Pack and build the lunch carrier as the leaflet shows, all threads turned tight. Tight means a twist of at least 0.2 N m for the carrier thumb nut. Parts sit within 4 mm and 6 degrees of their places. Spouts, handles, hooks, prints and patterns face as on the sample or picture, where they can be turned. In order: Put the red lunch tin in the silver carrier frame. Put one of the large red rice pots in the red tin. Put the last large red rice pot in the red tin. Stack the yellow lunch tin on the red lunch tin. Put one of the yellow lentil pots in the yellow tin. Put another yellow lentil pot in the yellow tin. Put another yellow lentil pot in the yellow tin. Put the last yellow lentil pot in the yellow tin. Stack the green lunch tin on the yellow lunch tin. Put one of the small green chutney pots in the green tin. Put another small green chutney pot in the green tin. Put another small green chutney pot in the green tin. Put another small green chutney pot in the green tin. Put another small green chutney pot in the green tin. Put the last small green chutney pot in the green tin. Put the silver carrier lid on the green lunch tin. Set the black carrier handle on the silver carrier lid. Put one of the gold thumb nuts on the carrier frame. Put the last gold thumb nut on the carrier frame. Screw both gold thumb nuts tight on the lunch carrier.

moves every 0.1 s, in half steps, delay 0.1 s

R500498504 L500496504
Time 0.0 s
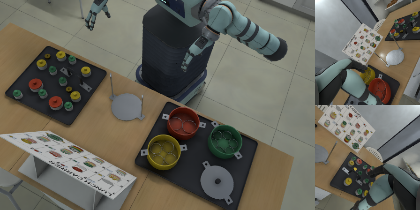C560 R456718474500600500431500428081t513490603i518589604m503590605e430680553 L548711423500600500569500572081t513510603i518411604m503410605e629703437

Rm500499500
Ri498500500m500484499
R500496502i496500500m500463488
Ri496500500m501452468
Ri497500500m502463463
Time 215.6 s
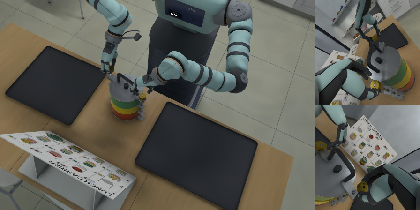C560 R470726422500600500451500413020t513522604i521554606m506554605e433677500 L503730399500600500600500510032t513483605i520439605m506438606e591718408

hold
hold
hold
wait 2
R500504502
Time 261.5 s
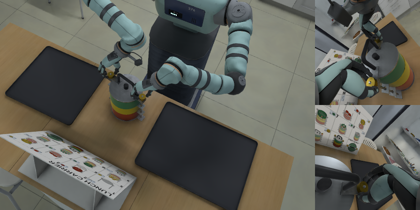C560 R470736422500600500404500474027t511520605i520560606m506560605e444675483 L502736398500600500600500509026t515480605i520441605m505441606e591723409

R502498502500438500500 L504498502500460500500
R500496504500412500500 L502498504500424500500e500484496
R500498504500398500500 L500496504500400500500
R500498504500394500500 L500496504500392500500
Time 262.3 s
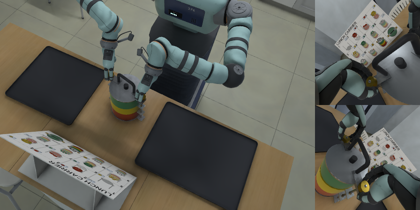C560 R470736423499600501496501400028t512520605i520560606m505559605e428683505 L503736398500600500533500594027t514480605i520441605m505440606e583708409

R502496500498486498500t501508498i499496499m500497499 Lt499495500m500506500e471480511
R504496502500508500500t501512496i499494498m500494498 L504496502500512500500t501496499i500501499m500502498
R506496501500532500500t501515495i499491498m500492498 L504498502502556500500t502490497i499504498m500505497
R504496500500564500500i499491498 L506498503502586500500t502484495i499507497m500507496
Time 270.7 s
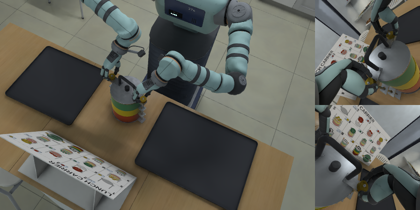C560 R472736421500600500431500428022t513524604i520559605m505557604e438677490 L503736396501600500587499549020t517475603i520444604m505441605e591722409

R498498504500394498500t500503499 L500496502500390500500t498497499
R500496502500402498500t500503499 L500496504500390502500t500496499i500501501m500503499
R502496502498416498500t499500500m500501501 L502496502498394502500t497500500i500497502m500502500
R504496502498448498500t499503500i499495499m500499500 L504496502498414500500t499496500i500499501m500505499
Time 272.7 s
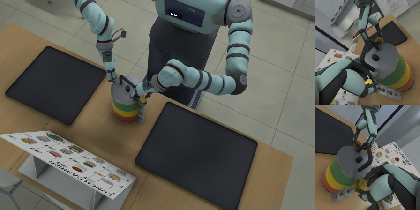C560 R471736421500600500516500401022t514525604i520562605m505557604e427685506 L503736396500600500600500508021t518474604i520442605m505439605e592722409

Rt499498499 Lt498503500i500496500m500499500
Rt499498499m500502500 Lt498503500i500496500m500499500
Rt500496500i500499500m500502500 Lt499502500i500497500
R502496502t500496501 L502496502t501500500
R502490502t500496501m500502501 L502490502t501499500
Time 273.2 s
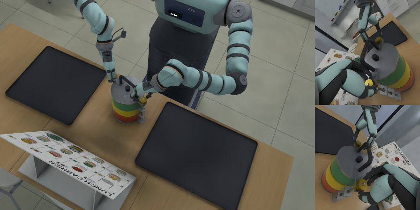C560 R471736421500600500516500401026t513522603i520563606m505560604e427685506 L503736396500600500600500508026t516477604i520438605m505439605e592722408

R502484502t500497501 L502484500
R502478502 L502478500i500501500
R502474502t500498500 L502474502t498503500i500502500
R502476502t500499500 L502476502t497505500
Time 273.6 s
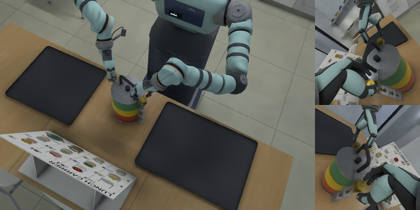C560 R471734421500600500516500401031t513518604i520562606m505561605e427684507 L503733396500600500600500508026t517477604i520437605m505439605e591720408

R502482502 L502482502t496505501m501499501
R502488500 L502488502t497504501i500500501
hold
hold
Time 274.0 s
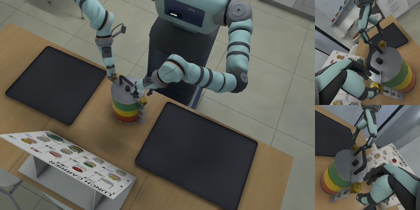C560 R471730421500600500516500401032t513517604i520562606m505562605e427683507 L503730396500600500600500508030t514482604i520439605m505438605e591718408

hold
L504500498
L505502494
L505502492
L505502494
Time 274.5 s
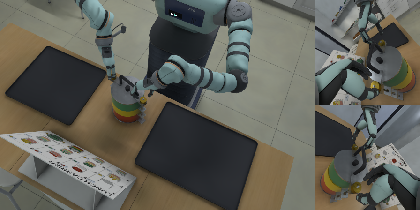C560 R471730421500600500516500401032t513517604i520562606m505562605e427683507 L503730395500600500600500508032t513483605i520439606m505438606e591718408

L502500496
hold
L502496502
hold
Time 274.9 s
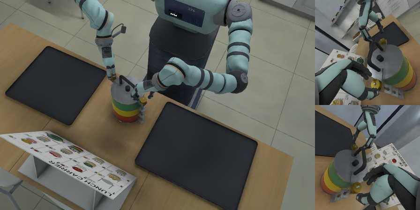C560 R471730421500600500516500401032t513517604i520562606m505562605e427683507 L503731394500600500600500508032t513483605i520439606m505438606e591718408

L502498502
L502506502
L502514502t500498500i500502500m500501500
L502518502m500502500
L504518502
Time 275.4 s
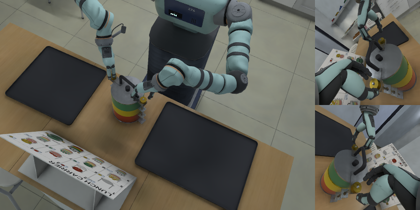C560 R471730421500600500516500401032t513517604i520562606m505562605e427683507 L503733394500600500600500508031t513483605i520439606m505438606e591720408

L504510502
Lt499500500
hold
hold
R506502503
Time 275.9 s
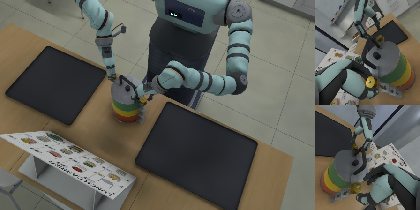C560 R471730421500600500516500401032t513517604i520562606m505562605e427683507 L504736394500600500600500508028t513481605i520441606m505440606e592721408

R510510501t500502500i500498500m500498500
R510516501t500504499i499497499m500498499
R508520501t500501500i500498500m500498500
R506518503t500504499i500497499m500498499
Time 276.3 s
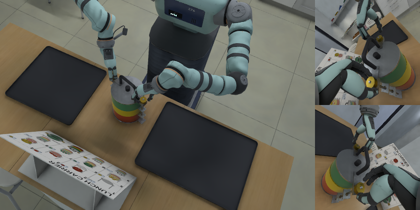C560 R472733421500600500516500401028t513519604i520560605m505560605e427684506 L504736394500600500600500508028t513481605i520441606m505440606e592721408

R504514502t501509498i500495499m500495499
Rt500499500i500501500m501500500
R502500502t500497501
Rt499495502m500502501
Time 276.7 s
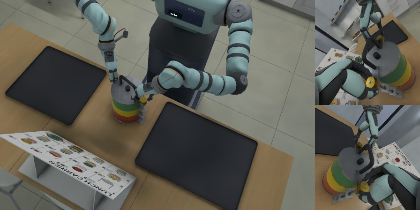C560 R473736421500600500516500401024t513522603i520559605m505558605e427685505 L504736394500600500600500508028t513481605i520441606m505440606e592721408

Rm500502501
Rt500501500m499500500 L502498502500498500500m500501500
Rt500501500i500499500 L502498502500480500500e498506502
R502496502500502500500 L500496502500456500500
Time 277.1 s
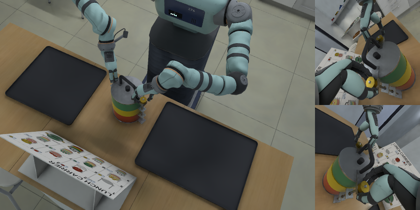C560 R473736421500600500516500401028t513519605i520560605m505560605e427685505 L504736394500600500599500511028t513481605i520441606m505440606e592721408

R502496502500504500500 L500496502500430500500t500499500
Rm501500500 L502496504500410500500
R502496502500504500500 L502496504500402500500e476466499
Rt500504500i500498500m501498500 L500496502500402502500t500496500i500504500m500504500
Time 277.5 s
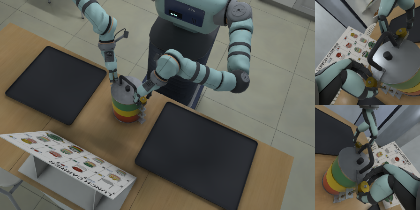C560 R473736421500600500514500401027t513519605i520559605m505559605e427685505 L504736394501600500578499563027t513480605i520441606m505441606e592718408

R500498502500504500500t500506500i500495500m500495500 L500496502498420502500t500494500i500506500m500506500
R500498500498504500500t500506500i500498500 L502496502498446500500i500506500
R502496500498512502500t500502499m500499500 L502496502500490500500t501496499i500502499m500502499
R502496502500522502500t501508498i499497499m500498499 L502498502500536500500t502489497i499504498m500504497
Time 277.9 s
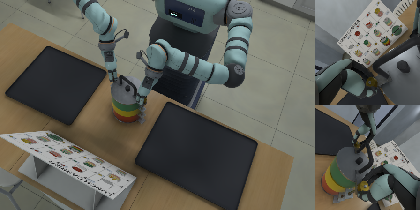C560 R473736421500600500510500401022t513523605i521558606m506557606e427685505 L503736394500600499539500592022t512478605i520444606m506443606e585709408

R504496502500532500500t501511496i499495498m500496498 L504498502502572500500t503483494i499507497m499507496
R504496502500540500500 L504496502502594500500
R502496502500546500500t502511497i499494499m499494498 L502496502500604502500t500484495i499509498m500508497
R502496502500546500500t502509498i499495499m499495498 L502496500500602502500t498489497i499507498m501506498e508540505
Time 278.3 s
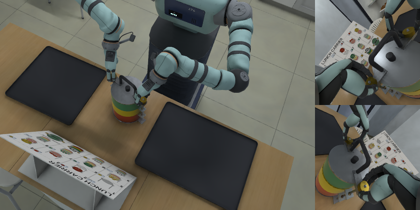C560 R473736421500600500484500401020t511524604i520557605m506557605e429684503 L503736394501600500582499557018t517475604i520444605m504444605e591716408

R502496502500536500500t501503500i500498500m500499500 L502496498500582502500t497497500i500501500m500502500
R502496500500524502500t500499500i500501500m501501500 L502496500500556500500t496502500i500498500m500499500
R502496500500504502500t500498500i500502500m501503501 L504496500498512500500t495503500i500497500m500498500
R502496502500484500500m500503500 L504498500500466500500t495504500i500496500m500498500
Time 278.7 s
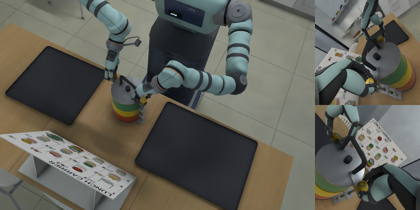C560 R473736421500600500462500408022t511523604i521558605m506557605e432681498 L503736394500600500600500509019t520476604i520445605m504443605e592722409

R502496502500468500500m500502500 L502498502500428498500t497502500i500497500m500498500
R502498502500458500500i500499500 L500496502500406498500e492474497
R500498502500454500500i500498500 L500496504500398500500
R500498502500456500500t501502500m500497500 L500496504498400502500t497498500i500502500m501503500
